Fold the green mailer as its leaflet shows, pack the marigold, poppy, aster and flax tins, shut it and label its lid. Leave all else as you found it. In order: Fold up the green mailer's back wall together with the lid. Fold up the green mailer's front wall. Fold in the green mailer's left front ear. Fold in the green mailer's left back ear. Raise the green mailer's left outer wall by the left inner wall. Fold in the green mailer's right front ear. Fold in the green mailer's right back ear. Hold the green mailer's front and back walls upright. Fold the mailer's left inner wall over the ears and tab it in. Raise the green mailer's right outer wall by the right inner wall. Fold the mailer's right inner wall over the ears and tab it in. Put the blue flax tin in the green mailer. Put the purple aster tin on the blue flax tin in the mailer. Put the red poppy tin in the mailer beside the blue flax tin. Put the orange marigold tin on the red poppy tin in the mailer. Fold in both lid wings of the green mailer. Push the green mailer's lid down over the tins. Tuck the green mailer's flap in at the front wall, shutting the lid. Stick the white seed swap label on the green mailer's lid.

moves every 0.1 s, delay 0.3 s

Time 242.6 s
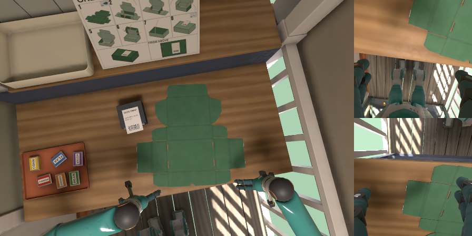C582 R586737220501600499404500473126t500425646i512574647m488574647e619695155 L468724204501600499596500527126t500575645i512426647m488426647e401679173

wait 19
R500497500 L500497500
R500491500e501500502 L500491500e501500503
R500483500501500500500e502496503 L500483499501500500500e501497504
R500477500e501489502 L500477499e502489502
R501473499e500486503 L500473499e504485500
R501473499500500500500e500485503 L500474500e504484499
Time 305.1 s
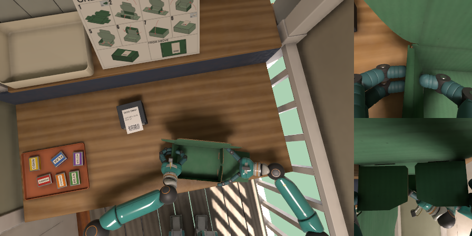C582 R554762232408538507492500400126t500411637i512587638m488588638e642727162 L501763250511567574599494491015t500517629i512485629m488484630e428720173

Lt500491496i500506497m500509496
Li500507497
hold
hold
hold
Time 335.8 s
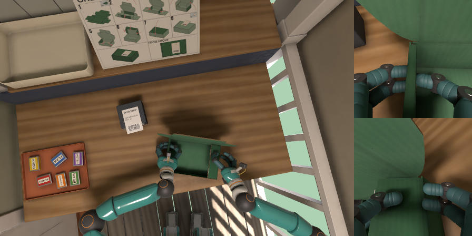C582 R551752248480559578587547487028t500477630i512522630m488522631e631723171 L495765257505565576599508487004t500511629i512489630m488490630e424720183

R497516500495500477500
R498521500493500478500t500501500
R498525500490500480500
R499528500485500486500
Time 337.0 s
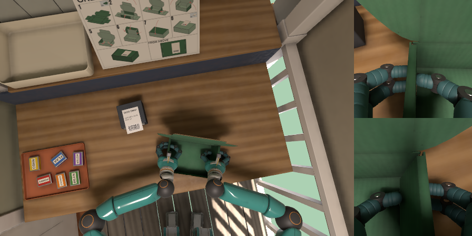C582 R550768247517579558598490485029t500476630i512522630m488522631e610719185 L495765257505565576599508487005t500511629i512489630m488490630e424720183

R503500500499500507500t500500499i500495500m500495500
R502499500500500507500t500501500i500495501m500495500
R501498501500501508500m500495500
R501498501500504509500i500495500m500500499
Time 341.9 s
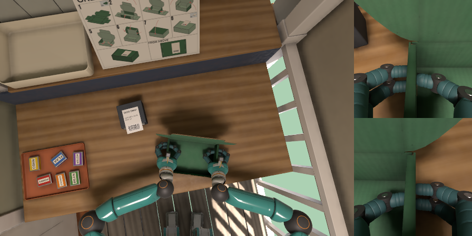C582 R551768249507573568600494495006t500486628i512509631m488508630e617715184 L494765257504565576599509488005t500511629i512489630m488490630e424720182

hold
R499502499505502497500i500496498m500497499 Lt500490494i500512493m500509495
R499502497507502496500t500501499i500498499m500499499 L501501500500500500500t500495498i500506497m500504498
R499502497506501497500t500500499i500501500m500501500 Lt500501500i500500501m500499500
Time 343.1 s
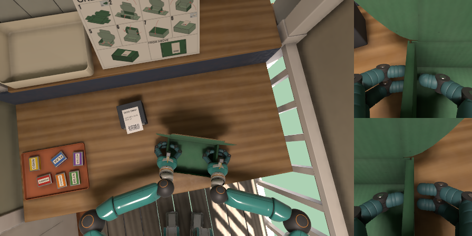C582 R551766250511566575599495490019t500479629i512516631m488515630e616717184 L494765257503565576599509488018t500518630i512483631m488484630e424720182

hold
hold
hold
R498501501500499498500t500505500i500494499m500496500
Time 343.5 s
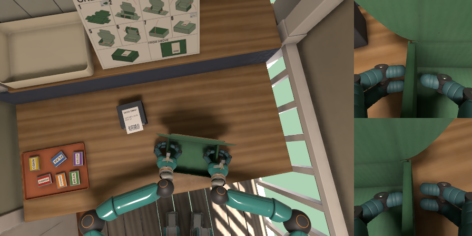C582 R551765249510565575599499487019t500481629i512517631m488517630e617717183 L494765257503565576599509488019t500519630i512482631m488482630e424720182

R497501501500498496500
R497501500499497495500t500505500m500496500
R498501500499497495500t500504500i500495500m500496500
R499501500500497496500i500500501m500496500
R499502500500497496500t500498500m500496500
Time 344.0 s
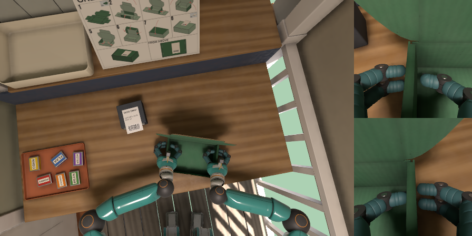C582 R550766250512565575599494490009t500486629i512512630m488513630e615717184 L494765257503565576599509488019t500519630i512482631m488482630e424720182

R499503500i500500499m500495500
R499505500t500501499i500497499m500500499
R500508500t500505498i500496498m500499499
R500511500t500506497i500495498m500498498
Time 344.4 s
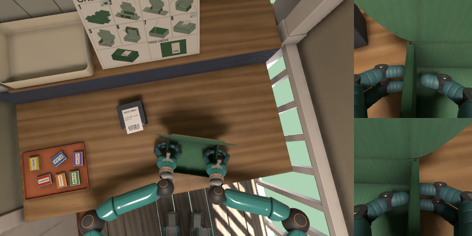C582 R550766250512565575599489493009t500485630i512513631m488510631e614716185 L494765257503565576599509488019t500519630i512482631m488482630e424720182

R500516500m500497498e497504500
R501522500t500504498i500495498e496504501
R501528500m500497499e495504501
R501534500e494505501
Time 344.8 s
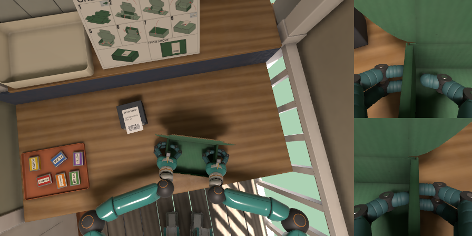C582 R550767250512565575599490494006t500488628i512512630m488510630e614716185 L494765257503565576599509488019t500519630i512482631m488482630e424720182

R502534500e494510499
R500502503500500500500e500503499 L500503503
hold
hold
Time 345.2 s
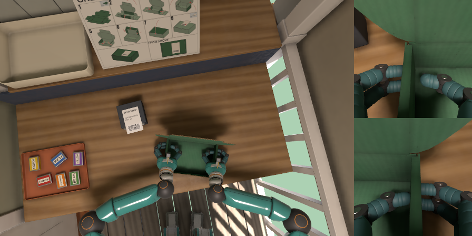C582 R549768249510571570599491495006t500489628i512513631m488511631e613711187 L494765256503565576599509488019t500519630i512482631m488482630e424720182

Li500501500
hold
R501501500505501499500t500502499i500498499m500498499
R501498498507501499500t500501500i500499500m500501500 Li500502499
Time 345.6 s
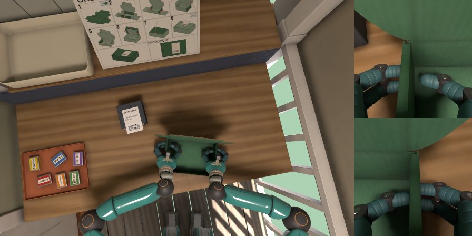C582 R549768250510570571599491494006t500489628i512512631m488510630e613712187 L494765257503565576599509488020t500519630i512481631m488482630e424720182

R501497497508502500500t500499500i500502500m500502500
R501497498506503502500t500497500i500503500m500503500
R500497499503503504500t500496500i500504500m500504500
R500495500502503504500t500494500i500505499m500506500
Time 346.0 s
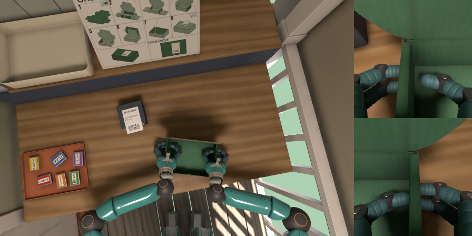C582 R549766250511566575599491492007t500488629i512513632m488512631e614713186 L494765257503565576599509488020t500519630i512482631m488482630e424720182

R501497500502502503500i500503499m500504500
hold
R500500500t500499501m500501500 Li500499500
Li500499500
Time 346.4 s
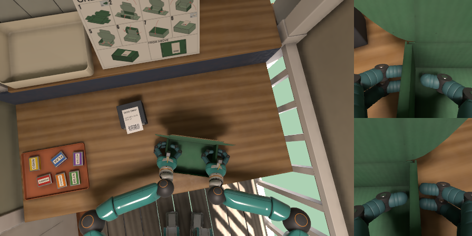C582 R549765250511564576599497488018t500482629i512518631m488517631e614714185 L494765257503565576599509488019t500519630i512483630m488482630e424720182

Li500500501
Rt500492500i500508500m500508500 Lt500509500i500492500m500491500
R500500500t500487500i500513500m500513500 L500500500t500513500i500487500m500487500
Rt500489500i500511500
hold
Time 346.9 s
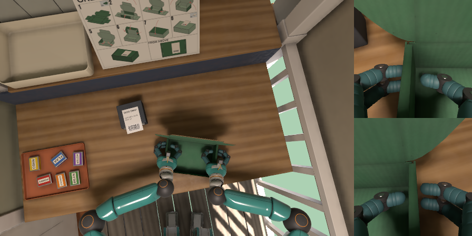C582 R549765250511564576599497488023t500479630i512519631m488519631e614714185 L494765257503565576599509488023t500521630i512481631m488481630e424720182

R500500500 Li500498500
hold
R500489500 L500489500
R500469500 L500467500
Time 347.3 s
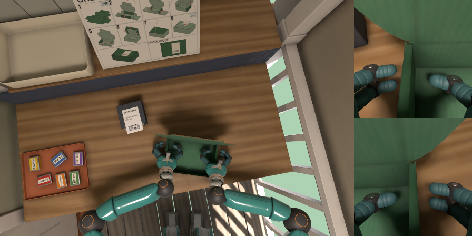C582 R549765250511564576599497488045t500469630i512530631m488530631e614714185 L494765257503565576599509488045t500532629i512470631m488470630e424719182

R505456499 L495453500
R514457495 L486454499
R525464491 L475462499
R535473489 L462472499
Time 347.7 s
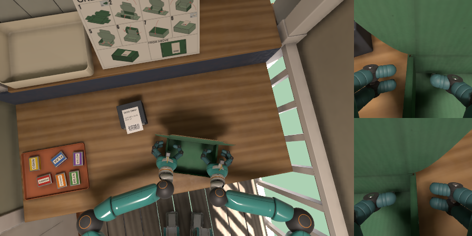C582 R550753250511564576599498488045t500468630i512530631m488531631e617708186 L493753257503564576599509488045t500532630i512470631m488469630e422713184

R534480489497494499500 L459483495494500499500
R520482490492483496500 L466493488484499498500
R509481492489475494500 L472498484477499497500
R506481494488472494500 L474499484475500497500
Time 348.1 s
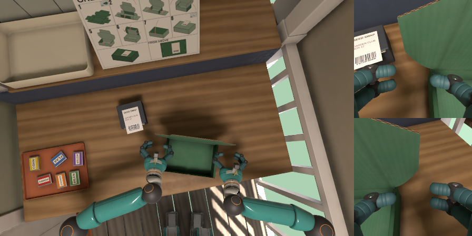C582 R563740245508565575600497492045t500468630i512530631m488531631e630698180 L479740256504567574599508487045t500532630i512470631m488469630e410703178

R506481494488472495500 L475499483475500496500
R506481494488472494500 L475500482474499496500
R506481494487472494500 L481500486480500497500
R505482495487472494500 L492500494
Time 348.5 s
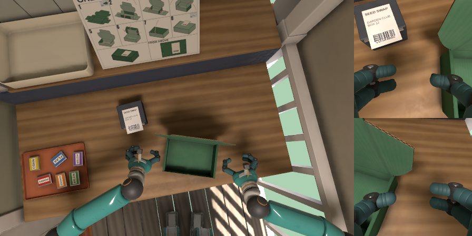C582 R566733242487577562594490532045t500468630i512530631m488531631e641685171 L467740248508588546599498487045t500532630i512470631m488469630e405694174

R505482496488472494500 L498501499497500500500
R505483497488472494500
R505484502487472494500
R506486509487472494500
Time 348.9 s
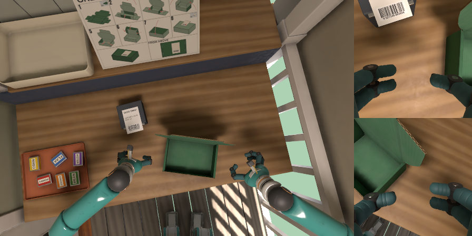C582 R569725239474589538572492569045t500468630i512530631m488531631e642678169 L462740244511595530599493487045t500532630i512470631m488469630e404692174

R506491522490477496500
R507500538495487498500e468499527
R506505536 L500500500
R503503519500499499500
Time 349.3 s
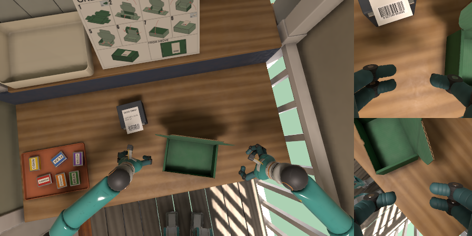C582 R571718243471595510540502592045t500468630i512530631m488531631e633677178 L463740244510595530599493487045t500532630i512470631m488469630e404692174

hold
R501500500
hold
hold
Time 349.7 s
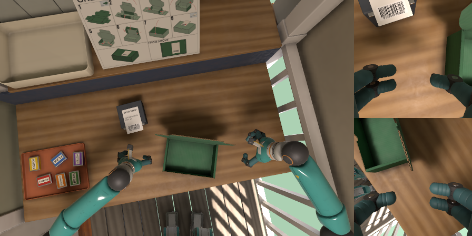C582 R573720252472596507536503593045t500468630i512530631m488531631e625677184 L463740244510595530599493487045t500532630i512470631m488469630e404692174

hold
R501500501
hold
hold
hold
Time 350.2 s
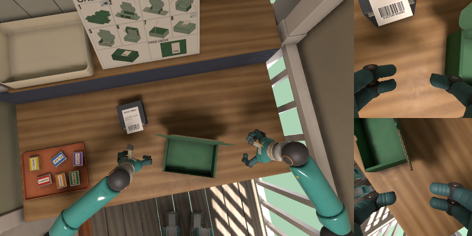C582 R573720253472596508536503593045t500468630i512530631m488531631e626677184 L463740244510595530599493487045t500532630i512470631m488469630e404692174

Lt500501502i500498502m500498502
Lt500510510i500489510m500489510
Lt500524516i500473516m500474516
Lt500537513i500468513m500468513
Lt500527506i500474506m500474506
Lt500517500
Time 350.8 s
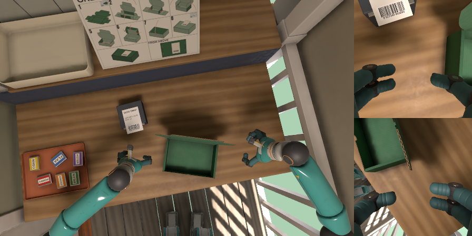C582 R573720253472596508536503593045t500468630i512530631m488531631e625677184 L463740244510595530599493487059t500538637i512462638m488462637e404692174

Lt500508498i500491499m500491499
Lt500505499
Lm500496500
hold
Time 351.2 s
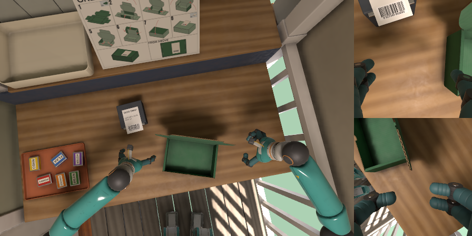C582 R573720253472596508536503593045t500468630i512530631m488531631e625677184 L463740244510595530599493487126t500573646i512429647m488430647e404692174

Rt500499502i500502502m500502502
Rt500490510i500511510m500511510
Rt500476516i500527516m500526516
Rt500463513i500532513m500532513
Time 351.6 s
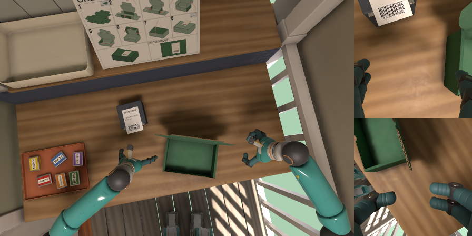C582 R573720253472596508536503593048t500467631i512532632m488532632e625677184 L463740244510595530599493487126t500575645i512427647m488425647e404692174

Rt500472506i500526506m500526506
Rt500483500
Rt500492498i500509499m500509499
Rt500495499
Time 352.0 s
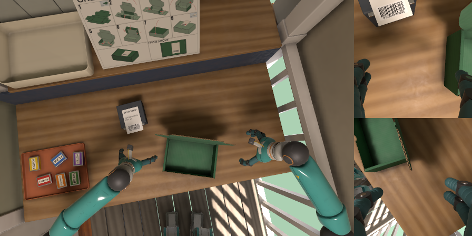C582 R573720253472596508536503593119t500431647i512567647m488567647e625677184 L463740244510595530599493487126t500575645i512427647m488426647e404692174

hold
Rt500499500
Ri500501500 L485502499500496500500t500491500i500508500m500509500
L460506497499490500500t500488500i500512500m500512500
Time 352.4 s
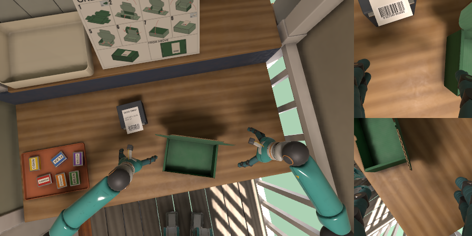C582 R573720253472596508536503593126t500425645i512573646m488573647e625677184 L463740244510595530599493487126t500575645i512427647m488426647e404692174

L441508496499486501500t500489500i500511500m500511500
R499500500 L436508496499484501500t500492499i500511499m500510499
L436509496499484501500t500493500i500504500m500509500
L437509496499485501500t500494500i500504500m500504500
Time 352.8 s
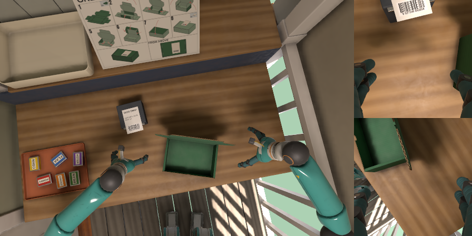C582 R573720253472596508536503593126t500425645i512574646m488574647e626677184 L447742243506595530600494500109t500564646i512438647m488437647e398690167

L437508496499485501500t500500501i500502500e488488479
L436508496498484501500t500496501i500510500m500507500e491489482
L436509496498484501500t500498500i500502500m500502500
L437509496499485502500t500496500i500503500m500502500
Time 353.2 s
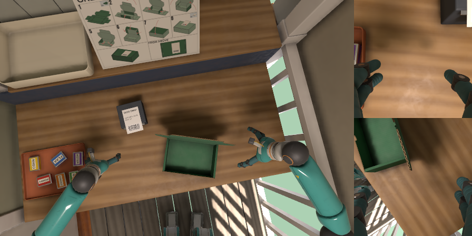C582 R573720253472596508536503593126t500425645i512574646m488574647e625677184 L419746241498596529597495524097t500558646i512444647m488444647e391686155

L437510496499485502500t500499499i500497500m500498500
L437509496499484502500t500500499
L437509496498484501500
L437509496498484501500
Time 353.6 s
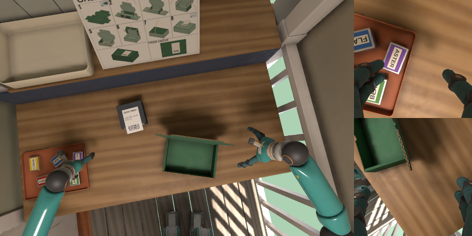C582 R573720253472596508536503593126t500425645i512574646m488574647e625676184 L391750239490596525589497546090t500554646i512448647m488447647e389684150

L452506497499488502500
L477502499
hold
hold
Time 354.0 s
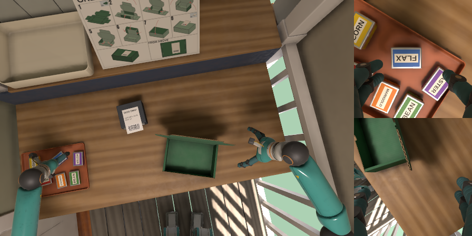C582 R573720253472596508536503593126t500425645i512574646m488574647e625676184 L364754237484597519576500565092t500555645i512446647m488446647e389688153

hold
hold
L501517504500499500500t500495500i500504500m500503500
L501532507t500487500i500512500m500511500
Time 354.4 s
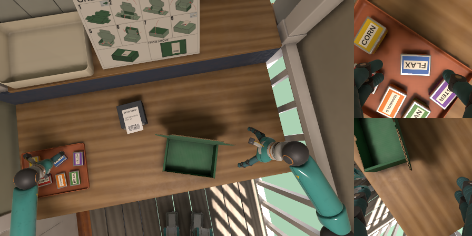C582 R573720253472596508536503593126t500425645i512574646m488574647e625676184 L364753237483597519576500565092t500555645i512446647m488446647e390688153

L501531506
L500519503i500512500m500511500
L500509500t500496500i500511500m500511500
Lt500497500i500505500m500505500
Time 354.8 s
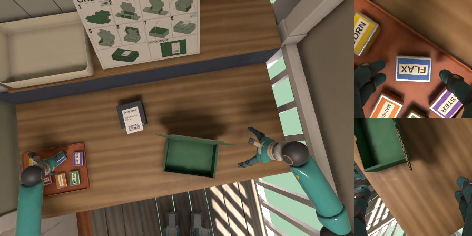C582 R573720253472596507536503593126t500425645i512574646m488574647e625676184 L364763239483597519575500566073t500545645i512455647m488454647e391693156

Lt500500501i500500499m500505500
Lt500497500i500502500m500502500
Lt500492499i500507499m500506499
Lt500486498i500511499m500509498
Lm500510498
L502496500t500485498i500511499m500511499
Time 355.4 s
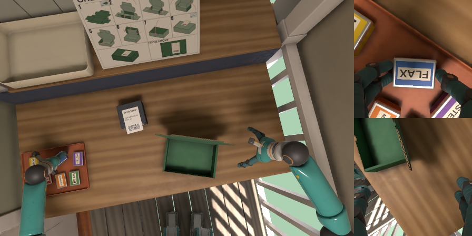C582 R573720253472596508536503593126t500425645i512574646m488574647e625676184 L364766239483597519575500566063t500542646i512462647m488462647e392694156

L510479500500501500500
L521463500500503500500
L539469501500506500500t500486498m500516497
L554484501500508500500
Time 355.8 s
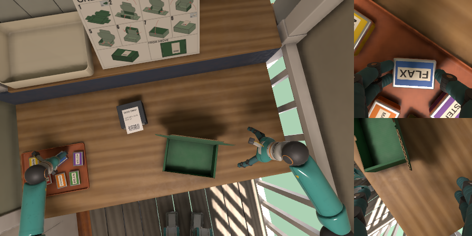C582 R573720253472596508536503593126t500425645i512574646m488574647e625676184 L366762239483597519576500565058t500539645i512467646m488462647e391692155

L561492501500509499500
L561492501500509499500
L561493501500509499500
L561493501500509500500e506500512
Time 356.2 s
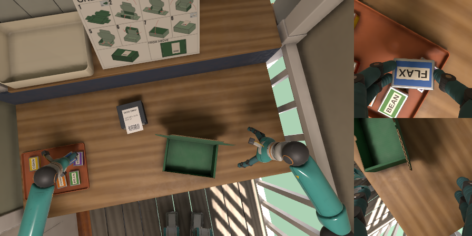C582 R573720253472596508536503593126t500425645i512574646m488574647e625676184 L387753239485597521582500557058t500539645i512467646m488462647e390687153

L561492502500509500500e508501515
L561492502500509499500
L560492501500509499500
L560493501500509500500
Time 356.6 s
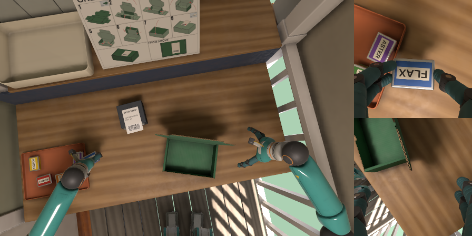C582 R573720253472596507536503593126t500425645i512574646m488574647e625677184 L418749240488596524590500543058t500539645i512467646m488462647e392687158

L561493501500508500500
L561493501499509499500
L561494501499509499500
L560495501500509500500
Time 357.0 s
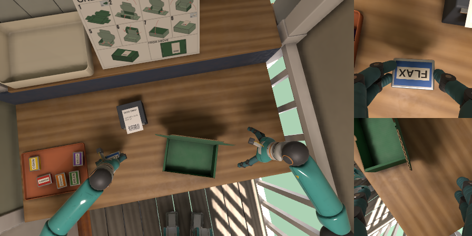C582 R573720253472596508536503593126t500425645i512574646m488574647e625677184 L445745241492596525595500531058t500539645i512467646m488462647e399691168

L561495500500509500500
L561496500500509500500
L561498501500509500500
L561499501500509499500
